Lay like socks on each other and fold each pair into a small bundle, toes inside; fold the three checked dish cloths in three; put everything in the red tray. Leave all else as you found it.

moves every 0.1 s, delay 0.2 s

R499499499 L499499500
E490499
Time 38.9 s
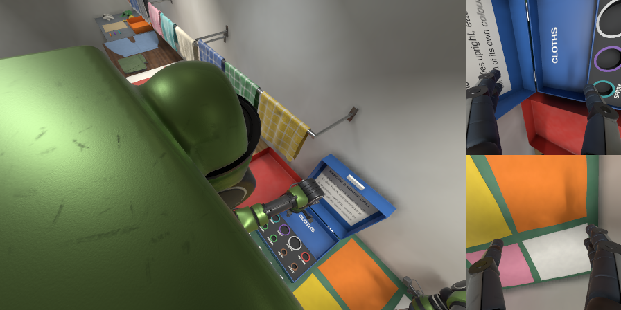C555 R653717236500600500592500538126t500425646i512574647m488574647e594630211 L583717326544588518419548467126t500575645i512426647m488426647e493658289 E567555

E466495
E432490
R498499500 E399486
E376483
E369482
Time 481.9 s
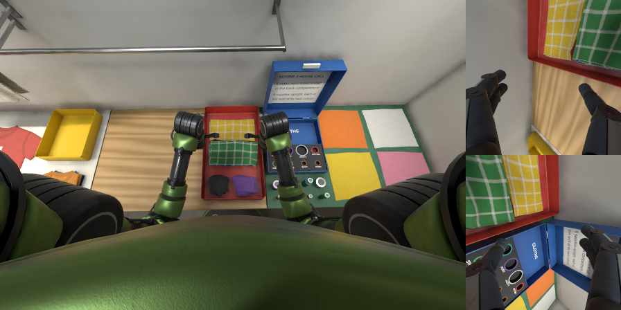C569 R534679349499573568499432573118t500432645i512567647m488567647e557654246 L466679349500573568500568427118t500568646i512433647m488433647e445654246 E500569

R526471496510500500500t500497500i500503500m500503500 L474471496510499501500t500504500i500496500m500496500
R525473496509500499500 L475473496510499501500
R517481497506500499500t500498500 L482481497
L491490498504500500500
L498497499
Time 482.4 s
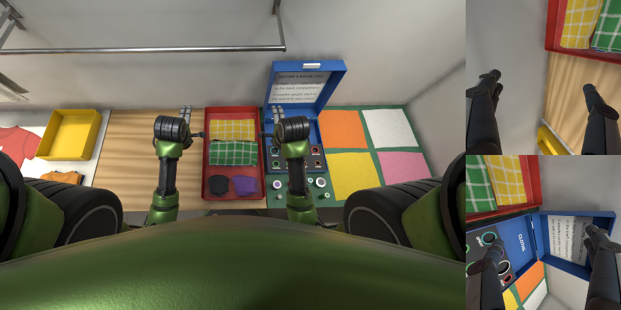C569 R546666348499563578500422563126t500426645i512574647m488574647e558653238 L455666349500563578500578437126t500575646i512426647m488426647e444653239 E500569

hold
hold
hold
hold
hold
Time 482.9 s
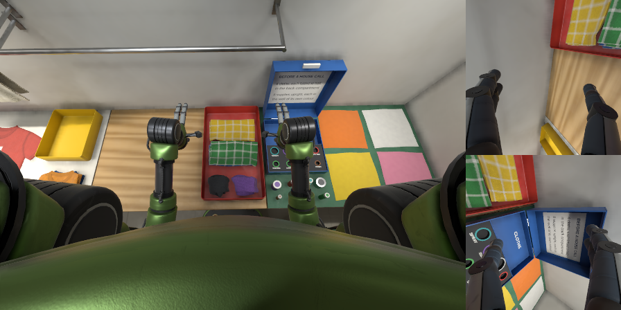C569 R548664348500561580499420561126t500425645i512574647m488574647e558653237 L453664348500560580500580440126t500575646i512426647m488426647e444653237 E500569

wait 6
R500499499501500500500
hold
hold
hold
hold
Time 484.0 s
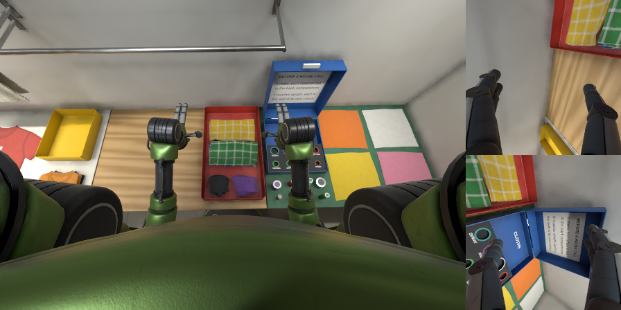C569 R548664348500560580499420560126t500425645i512574647m488574647e558653237 L453664348500560580500580440126t500575646i512426647m488426647e444653237 E500569

done
